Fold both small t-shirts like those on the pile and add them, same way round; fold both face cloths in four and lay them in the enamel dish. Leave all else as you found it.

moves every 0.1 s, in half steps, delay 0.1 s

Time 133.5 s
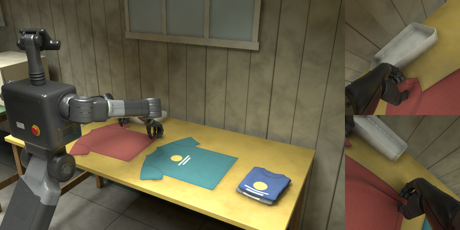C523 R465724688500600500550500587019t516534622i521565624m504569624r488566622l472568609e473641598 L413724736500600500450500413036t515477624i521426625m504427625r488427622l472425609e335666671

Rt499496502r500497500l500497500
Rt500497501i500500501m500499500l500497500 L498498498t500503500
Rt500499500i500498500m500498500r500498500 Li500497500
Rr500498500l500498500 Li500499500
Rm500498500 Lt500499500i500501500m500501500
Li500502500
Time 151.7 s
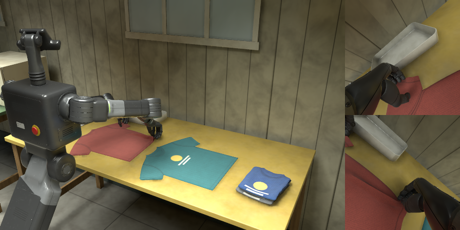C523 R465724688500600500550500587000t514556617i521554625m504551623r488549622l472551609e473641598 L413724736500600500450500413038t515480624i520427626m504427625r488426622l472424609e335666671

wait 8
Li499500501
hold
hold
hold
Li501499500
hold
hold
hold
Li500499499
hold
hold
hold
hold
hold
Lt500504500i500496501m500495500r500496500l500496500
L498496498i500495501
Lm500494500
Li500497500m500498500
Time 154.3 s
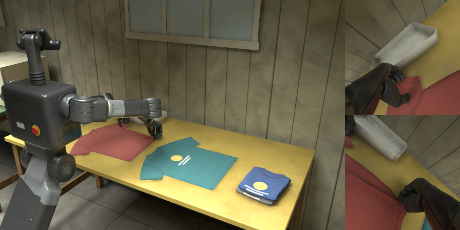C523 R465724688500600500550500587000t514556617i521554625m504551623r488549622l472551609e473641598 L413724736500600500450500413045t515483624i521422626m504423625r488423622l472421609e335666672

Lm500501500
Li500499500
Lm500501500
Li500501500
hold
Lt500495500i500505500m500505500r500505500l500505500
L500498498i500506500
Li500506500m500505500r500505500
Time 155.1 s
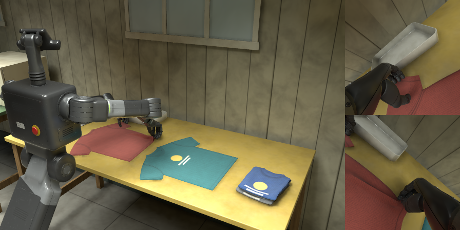C523 R465724688500600500550500587000t514556617i521554625m504551623r488549622l472551609e473641598 L413724736500600500450500413040t515480624i521425626m504426625r488426622l472424609e335666672

Lt500496500i500506500m500505500r500505500l500505500
Lt500496500i500506500m500505500r500505500l500505500
Lt500496500i500506500m500505500r500505500l500505500
Lt500496500i500506500m500505500r500505500l501505500
Lt500496500i500506500m500505500r500505500l501505500
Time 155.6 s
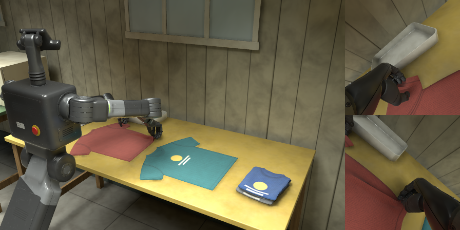C523 R465724688500600500550500587000t514556617i521554625m504551623r488549622l472551609e473641598 L413724736500600500450500413027t515475624i521434626m504433625r488433622l472431609e335666672

Lt500495500i500506500m500505500r500505500l500506500
Lt500495500i500507500m500505500r500505500l500505500
Lt500495500i500507500m500505500r500505500l500505500
Lt500495500i500507500m500505500r500505500l500506500
Lt500495500i500507500m500505500r500505500l500505500
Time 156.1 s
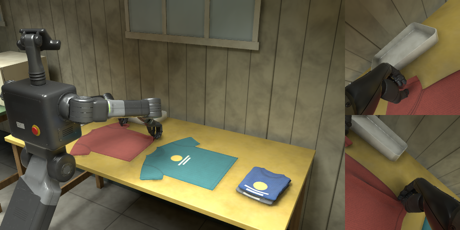C523 R465724688500600500550500587000t514556617i521554625m504551623r488549622l472551609e473641598 L413724736500600500450500413011t515468625i521444626m504441626r488441622l472440609e335666672

Lt500495500i500507499m500505500r500506500l500506500
Lt500494500i500508498m500506500r500506500l500506500
Lt500494500m500506500r500506500l500506500
Lt500493500m500506500r500506500l500506500
Lt500492500m500506500
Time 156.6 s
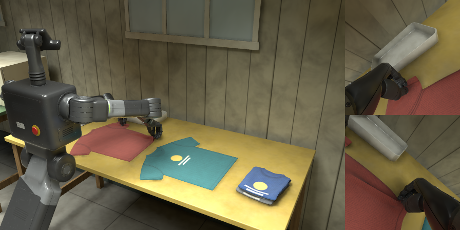C523 R465724688500600500550500587000t514556617i521554625m504551623r488549622l472551609e473641598 L413724736500600500450500413000t515464626i522450626m504449626r487450622l472449610e335666672

Lt501488496i499506497m500503498
Lt503471487i498515493m501508495
L498500498t506457476i497523488m501512492
Lt507453473i497526487m501513493
Li498526486
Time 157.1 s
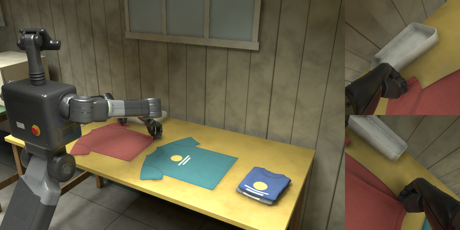C523 R465724688500600500550500587000t514556617i521554625m504551623r488549622l472551609e473641598 L413724736500600500450500413000t514462625i521451625m506451626r487453622l472451610e335666672

hold
hold
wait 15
R498494498504500498500 L498484496502500498500
R498490498506500497500 L497470494506500497500
R498486496505500495500 L495462493507500495500
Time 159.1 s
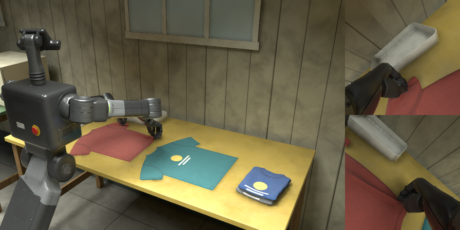C523 R465724688501600501550499587000t514556617i521554625m504551623r488549622l472551609e474641597 L413722736501600501450501413000t514461625i522451625m505450626r487453622l472451610e333666672

R497484494505500495500 L493462489505500495500
R495486493506500497500 L492464487506500497500
R495486493508500497500 L490464485506500497500
R497488492508500497500 L491466479506500497500
R497488492506500497500 L487464477506500497500
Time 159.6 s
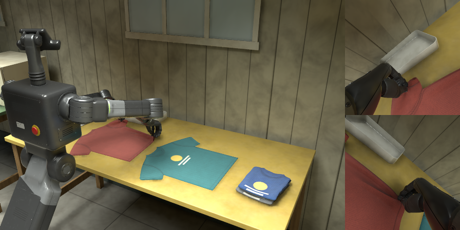C523 R465721687504600507550492586000t514556617i521554625m504551623r488549622l472551609e476641594 L411713733504600506450508414000t514460625i522451625m505450626r487453622l472451610e325668673

R495488491506500497500 L487468474505500495500
R493486491505500495500 L485470474505500495500
R495488489505500495500 L486472472506500497500
R495488489506500497500 L486472470506500497500
R494490487506500497500r500502500l501502500 L484474468506500497500
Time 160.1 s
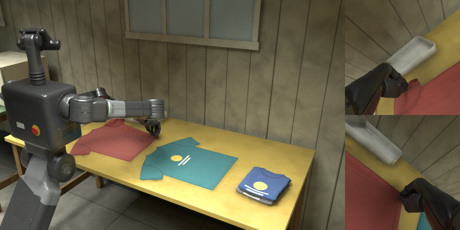C523 R464718685507599512549486586000t514556617i521554625m504551623r488549622l472551609e477641591 L408706727507599512451514414000t514460625i522451625m505450626r487453622l472451610e318670673

R493490489506500497500t504515490i499481492m501495497 L481476464506500497500e470502500
R492490487505500495500t503507494i499486495m500497499 L481480462506500497500
R492490487506500497500t502500498i502489497m500499500 L481482462505500495500
R492492487506500497500t501493501i504492499m500502501 L481486460506500497500
R494492487508500497500t499487503i500499500m500504502 L481486460506500497500
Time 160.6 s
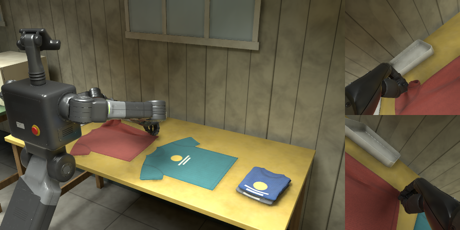C523 R462716683509598516549481585000t514554617i523554626m503550623r488551622l473553609e479641589 L404701719510598517451519415000t514460625i522451625m505450626r487453622l472451610e311671672

R492494485507500495500i499500500 L479490460506500497500
R494494487 L481492462504500498500
R495496491504500498500 L487494474
Rt500490502m500498500
R500500498500500500500t501494502i500499500m500497500
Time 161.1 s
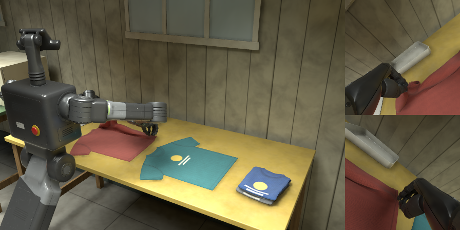C523 R461715680512597521548475584000t513541620i523553626m503554625r488551622l473553609e480642586 L400699710512597521452524416000t514460625i522451625m505450626r487453622l472451610e305674669

Rt501495502i499499500
Rt501498502i499498500m501498500
R498496498t501500501
Rt501501501
Rt500502501
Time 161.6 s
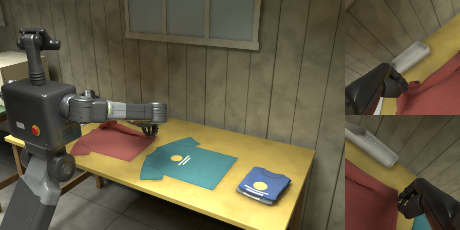C523 R461715680512597521549476584002t514534623i522551626m504551625r488551622l473553609e480642586 L400699710512597520452524416000t514460625i522451625m505450626r487453622l472451610e305674669

Rt500503501i499500500
Rt500503501 L500498498502500498500
Rt501505500
Rt500499500i500510501m500508500r500508500l499507500
R498500502498500500500t500492500i500513501m500513500r500513500l499514500
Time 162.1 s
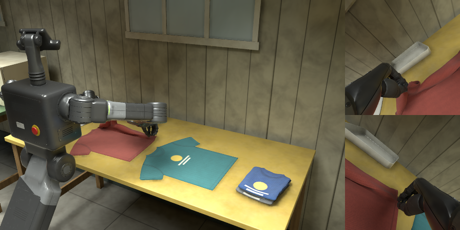C523 R461715680512597521549476584000t515538624i521551626m504551625r488551622l473553609e480642586 L400699710513597521452525416000t514460625i522451625m505450626r487453622l472451610e305674669

R499500506496500502500t500486500i500517500m500513499r500517500l499516500
R497500508495500505500t500483500i500517499m500517500r500518500l501516500
R497500510493500505500t500486500i500516499m500515501r500513500l500512500
R498502512492500503500m500511501r500508500l501509500
R498502512490500503500m500505500 L498498498
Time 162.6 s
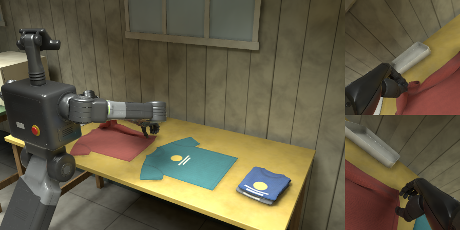C523 R461716682509598516549481585040t515520624i521574626m504574625r488575622l472576610e479641589 L400699710513597521452525416000t514460625i522451625m505450626r487453622l472451610e305674669

R498502512491500505500
R498502512491500505500
R498502512491500505500
R498502514491500505500
R498500514493500505500
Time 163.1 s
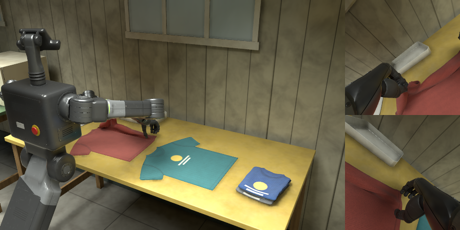C523 R460717685505600508550491586045t515517624i521577626m504577625r488577622l473579610e476640594 L400699710513597521452525416000t514460625i522451625m505450626r487453622l472451610e305674669

R498502512493500505500
R497500510493500505500
R497500508495500505500
R497500508496500502500
R499502506496500502500
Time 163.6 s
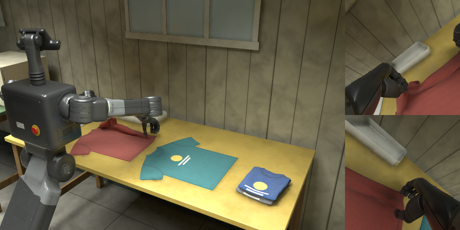C523 R460718688501600502550498587045t515517624i521577626m504577625r488577622l473579610e473639598 L400699710513597521452525416000t514460625i522451625m505450626r487453622l472451610e304674669

R500504502
R500506500
R498510498
R498514498
R500514498
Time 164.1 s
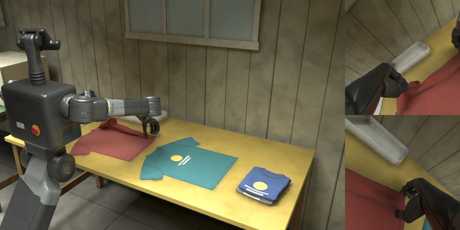C523 R460720689500600500550500587045t515517624i521577626m504577625r488577622l473579610e472641599 L400699710513597521452525416000t514460625i522451625m505450626r487453622l472451610e304674669

R500512500
R500510500
hold
R500502498
hold
